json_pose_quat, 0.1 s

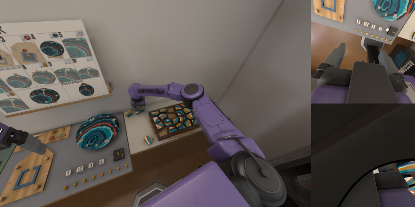R 640 -147 23, 11 -5 -99, -39 -92 0, 62. L 373 276 312, 0 0 -100, 0 -100 0, 94. Base. Camera 123 -34 629, 62 -30 -73, -43 -90 0
{"right": {"position": [0.640, -0.147, 0.023], "rotation": [0.014, 0.978, -0.198, 0.060], "gripper": 0.062}, "left": {"position": [0.373, 0.276, 0.312], "rotation": [0.000, 1.000, 0.000, 0.000], "gripper": 0.094}, "base": [0.000, 0.000, 0.000]}

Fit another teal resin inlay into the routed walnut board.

{"right": {"position": [0.640, -0.147, 0.019], "gripper": 0.043}, "base": [0.000, 0.000, 0.001]}
